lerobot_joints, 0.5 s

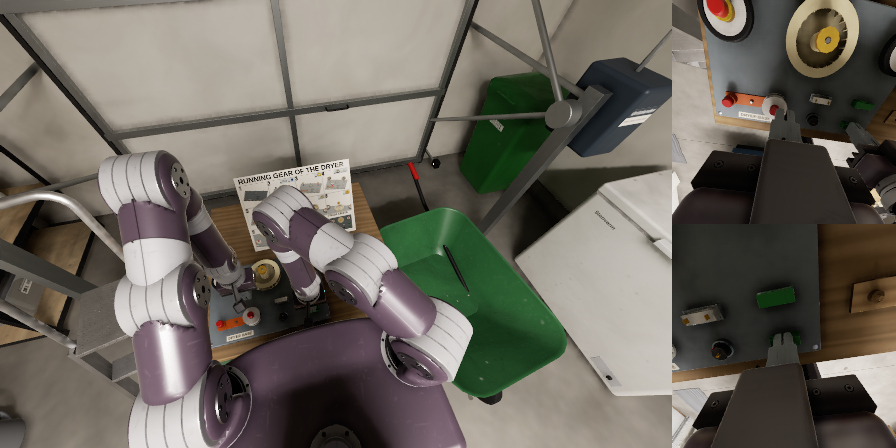R joints -39 64 9 117 1 -10 38, 291 -6 41, 1 0 -100, -1 -100 0, 1. L joints -2 57 -12 139 -2 -4 4, 348 178 135, 0 0 -100, -1 -100 0, 2. Torso joints 892. Base. Camera 13 -17 897, 56 -15 -82, -25 -97 0
{"right_j1.pos": -38.7, "right_j2.pos": 63.8, "right_j3.pos": 9.4, "right_j4.pos": 116.8, "right_j5.pos": 1.4, "right_j6.pos": -10.4, "right_j7.pos": 37.8, "right_grip.pos": 1, "left_j1.pos": -2.1, "left_j2.pos": 56.6, "left_j3.pos": -12.2, "left_j4.pos": 139.1, "left_j5.pos": -2.1, "left_j6.pos": -3.6, "left_j7.pos": 3.8, "left_grip.pos": 2, "t1.pos": 891.5, "forward.pos": 0.0, "left.pos": 0.0, "turn_left.pos": 0.0}

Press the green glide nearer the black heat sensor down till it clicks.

{"right_j1.pos": -36.6, "right_j2.pos": 52.5, "right_j3.pos": 9.0, "right_j4.pos": 125.7, "right_j5.pos": 1.7, "right_j6.pos": -7.4, "right_j7.pos": 35.3, "right_grip.pos": 42, "left_j1.pos": -2.1, "left_j2.pos": 56.7, "left_j3.pos": -12.2, "left_j4.pos": 139.0, "left_j5.pos": -3.5, "left_j6.pos": -3.5, "left_j7.pos": 5.1, "left_grip.pos": 39, "t1.pos": 891.5, "forward.pos": -0.1, "left.pos": 0.0, "turn_left.pos": 0.0}
